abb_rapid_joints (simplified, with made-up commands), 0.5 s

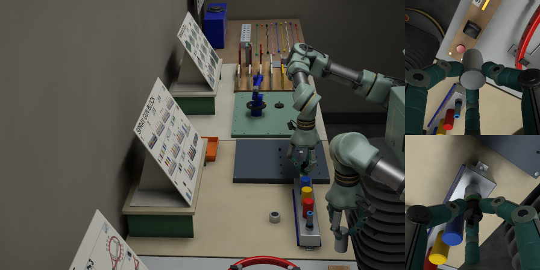R joints 113 19 -102 114 -100 93 68, 399 -33 95, 0 0 -100, -100 9 0, 18, tips 0 -16 146, 15 9 146, -15 8 146. L joints 121 74 -96 110 -127 140 40, 380 422 172, 0 0 -100, 57 82 0, 26, tips 0 21 146, 18 -10 146, -18 -10 146. Torso joints 298. Base. Camera 693 1539 1037, 2 -89 -46, -100 0 -5
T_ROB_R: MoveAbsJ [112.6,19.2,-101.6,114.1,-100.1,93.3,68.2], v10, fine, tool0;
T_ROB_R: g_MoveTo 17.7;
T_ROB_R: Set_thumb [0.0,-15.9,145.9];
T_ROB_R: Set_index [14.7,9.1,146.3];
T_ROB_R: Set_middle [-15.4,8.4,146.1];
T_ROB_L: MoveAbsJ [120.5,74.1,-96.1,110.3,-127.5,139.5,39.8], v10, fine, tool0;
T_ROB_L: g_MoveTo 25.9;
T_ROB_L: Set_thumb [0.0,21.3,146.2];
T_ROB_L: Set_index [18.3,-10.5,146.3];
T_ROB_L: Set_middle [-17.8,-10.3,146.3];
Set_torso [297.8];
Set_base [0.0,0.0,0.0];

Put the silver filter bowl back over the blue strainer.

T_ROB_R: MoveAbsJ [112.5,19.2,-101.7,114.2,-100.2,93.2,68.3], v10, fine, tool0;
T_ROB_R: g_MoveTo 34.5;
T_ROB_R: Set_thumb [0.0,-25.8,146.4];
T_ROB_R: Set_index [23.6,14.2,147.0];
T_ROB_R: Set_middle [-23.9,13.3,146.4];
T_ROB_L: g_MoveTo 10.9;
T_ROB_L: Set_thumb [1.0,6.1,139.3];
T_ROB_L: Set_index [-2.5,0.0,135.3];
T_ROB_L: Set_middle [3.0,0.8,134.4];
Set_base [-0.2,0.1,0.0];
